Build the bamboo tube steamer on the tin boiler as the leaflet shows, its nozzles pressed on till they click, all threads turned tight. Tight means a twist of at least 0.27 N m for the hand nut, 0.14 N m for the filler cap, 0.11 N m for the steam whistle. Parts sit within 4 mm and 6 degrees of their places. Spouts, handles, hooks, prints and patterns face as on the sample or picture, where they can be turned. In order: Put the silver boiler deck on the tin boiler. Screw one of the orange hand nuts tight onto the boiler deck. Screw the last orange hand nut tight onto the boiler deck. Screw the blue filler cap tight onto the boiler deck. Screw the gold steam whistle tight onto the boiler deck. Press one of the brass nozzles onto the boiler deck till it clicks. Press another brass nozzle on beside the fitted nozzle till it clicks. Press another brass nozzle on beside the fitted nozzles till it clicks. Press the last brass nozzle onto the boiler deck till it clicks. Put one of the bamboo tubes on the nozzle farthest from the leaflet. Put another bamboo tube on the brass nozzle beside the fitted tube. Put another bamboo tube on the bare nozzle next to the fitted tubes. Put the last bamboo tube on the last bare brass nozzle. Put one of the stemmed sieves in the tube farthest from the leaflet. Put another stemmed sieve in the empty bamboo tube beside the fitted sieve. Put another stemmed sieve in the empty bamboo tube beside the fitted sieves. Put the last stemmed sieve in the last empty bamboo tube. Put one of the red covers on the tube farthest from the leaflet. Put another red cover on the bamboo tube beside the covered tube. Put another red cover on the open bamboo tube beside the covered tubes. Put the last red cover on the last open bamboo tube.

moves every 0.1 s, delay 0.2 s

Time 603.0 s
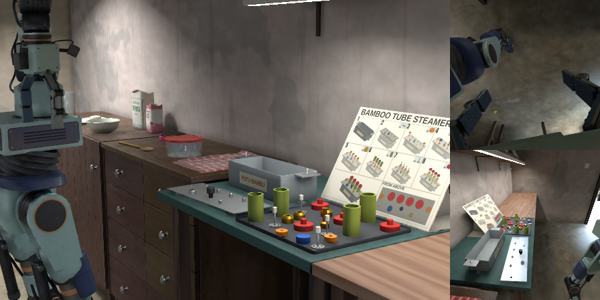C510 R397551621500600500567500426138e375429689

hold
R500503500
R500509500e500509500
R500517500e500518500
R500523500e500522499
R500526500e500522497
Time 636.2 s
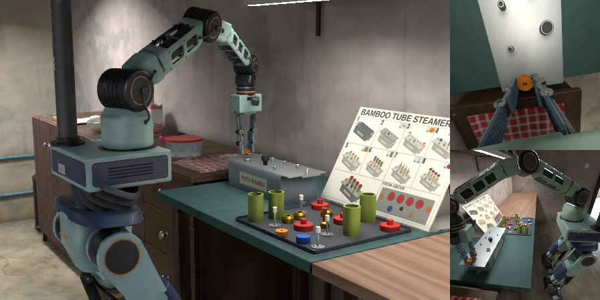C510 R515598808500600500416500445029e483495732

R501499500500519500500
R501499500500518500500
R501499500500520500500
R501499500500530500500
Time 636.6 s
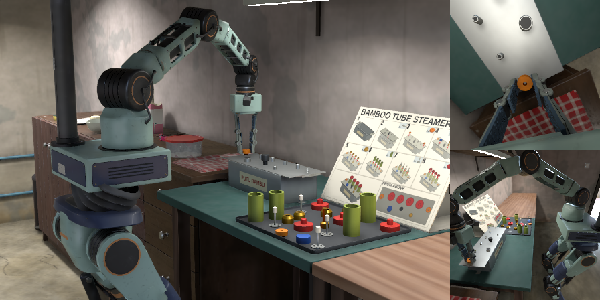C510 R515598808500600500404500474029e481494733

R501499500500538500500
R501499500500527500500
R501499500500510500500
hold
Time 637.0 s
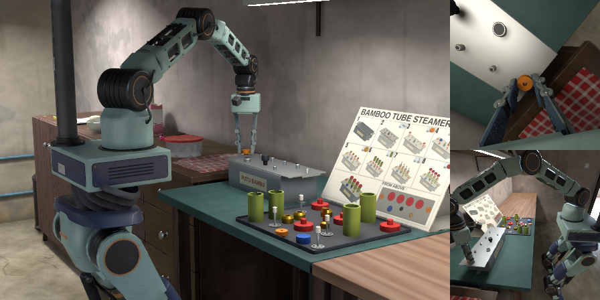C510 R515598808500600500402500519029e478494735

hold
R500500500
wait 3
R501500500500479501510
R501499500500457501509
R501499500500448500500
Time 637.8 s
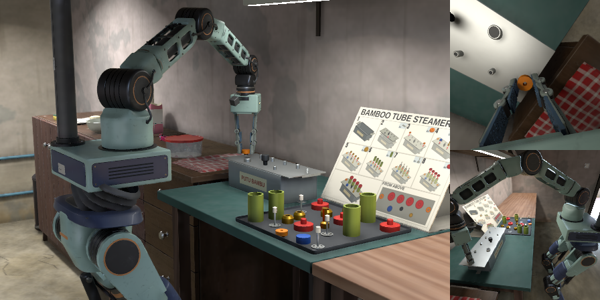C510 R515598808500600500403500522029e478494735

R499501499500446500500
R499501500500447500500
R500500500500447500500
R500500500500445501500e512503492
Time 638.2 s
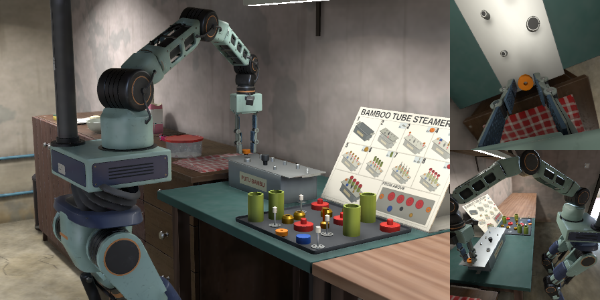C510 R515597808500600500413500451039e481494733

R500501500500445501500
R500501500500446500500
R499500500500445500500
R500499500500445500500
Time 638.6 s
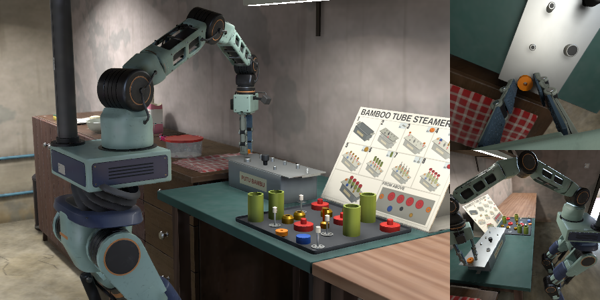C510 R515597808500600500477500403039e486496731

R501500500500446500500e513506492
R500501500500445501500
R500501500500445501500
R500500500501445500500
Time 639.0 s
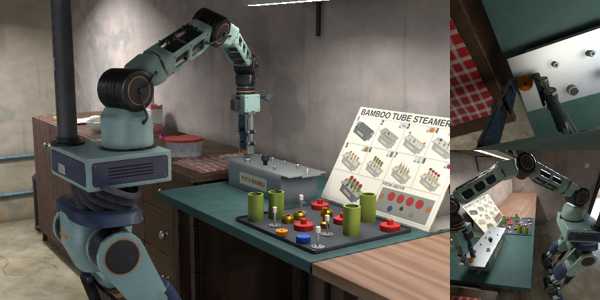C510 R515597808500600500556500417039e490497728

R499500500501444500500
R500500500500445500500
R500500500500446500500
R500500500500445500500
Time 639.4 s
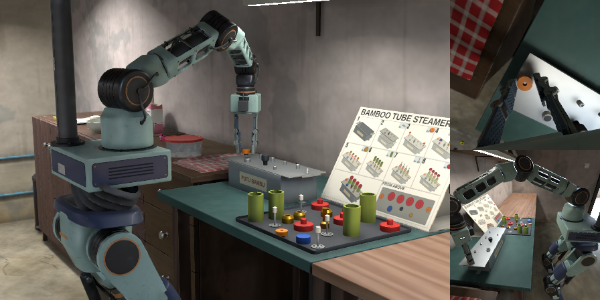C510 R515598808499600501599501487039e494500726

R500500500500446500500e509509495
R500500500500446500500
R501500499500446500500
R500500500500445500500
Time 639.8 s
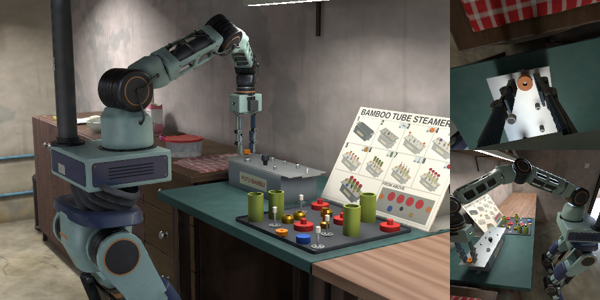C510 R515598808499600500576501565039e498503724

R500500500500445500500
R499500500500446500500
R499501500501445500500e507507496
R500500500501446500500
